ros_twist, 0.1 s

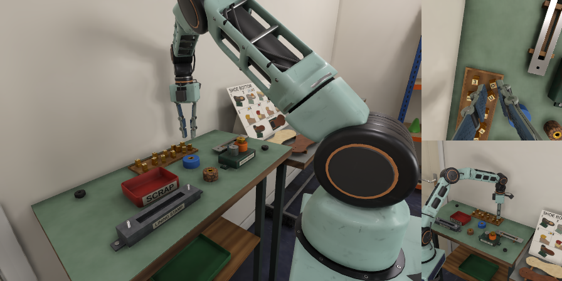R 529 -320 79, 0 1 -100, -97 -22 0, 22. Base. Camera 92 330 343, 44 -82 -36, -89 -45 -5

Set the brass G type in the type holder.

twist: {linear: {x: -0.004, y: 0.001, z: -0.089}, angular: {x: 0.00, y: 0.00, z: 0.00}}
gripper: {position: 0.023}
cmd_vel: {linear: {x: 0.000, y: 0.000}, angular: {z: 0.00}}
